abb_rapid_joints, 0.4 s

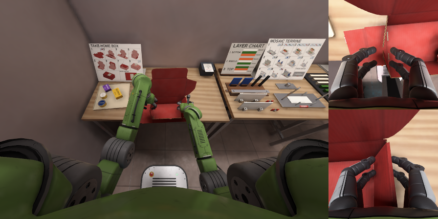R joints -9 -37 62 75 8 -62 118, 572 -148 53, 74 0 -67, 0 -100 0, 33, tips 19 -25 147, 18 24 147, -18 25 147, -18 -26 148. L joints -13 -20 86 45 43 -127 144, 522 102 111, 17 -1 -99, -6 -100 0, 30, tips 18 23 147, 18 -23 146, -18 -23 146, -18 23 147. Torso joints 688. Base. Head 0 57. Camera 102 0 721, 54 0 -84, 0 -100 0
T_ROB_R: MoveAbsJ [-9.2,-37.3,62.3,75.1,8.1,-61.6,117.7], vmax, fine, tool0;
T_ROB_R: g_MoveTo 32.8;
T_ROB_R: Set_thumb [18.8,-24.7,146.8];
T_ROB_R: Set_index [18.4,24.1,146.7];
T_ROB_R: Set_middle [-18.4,25.2,147.0];
T_ROB_R: Set_ring [-18.4,-26.5,147.5];
T_ROB_L: MoveAbsJ [-13.1,-20.2,86.3,45.2,43.3,-126.8,144.2], vmax, fine, tool0;
T_ROB_L: g_MoveTo 30.0;
T_ROB_L: Set_thumb [18.3,22.7,146.5];
T_ROB_L: Set_index [18.4,-23.3,146.3];
T_ROB_L: Set_middle [-18.4,-22.7,146.3];
T_ROB_L: Set_ring [-18.4,22.7,146.6];
Set_torso [688.5];
Set_base [0.0,0.0,0.0];
Set_head [0.1,57.4];

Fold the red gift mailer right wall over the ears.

T_ROB_R: MoveAbsJ [-9.1,-38.6,60.0,77.5,4.9,-54.2,116.0], vmax, fine, tool0;
T_ROB_R: g_MoveTo 32.9;
T_ROB_R: Set_thumb [18.8,-25.0,146.8];
T_ROB_R: Set_index [18.4,24.0,145.7];
T_ROB_R: Set_middle [-18.4,24.6,146.3];
T_ROB_R: Set_ring [-18.4,-24.4,146.6];
T_ROB_L: MoveAbsJ [-13.1,-20.1,86.2,45.2,43.2,-126.7,144.2], vmax, fine, tool0;
T_ROB_L: g_MoveTo 29.9;
T_ROB_L: Set_thumb [18.3,21.9,145.9];
T_ROB_L: Set_index [18.4,-23.2,146.3];
T_ROB_L: Set_middle [-18.4,-22.6,146.4];
T_ROB_L: Set_ring [-18.4,23.3,145.9];
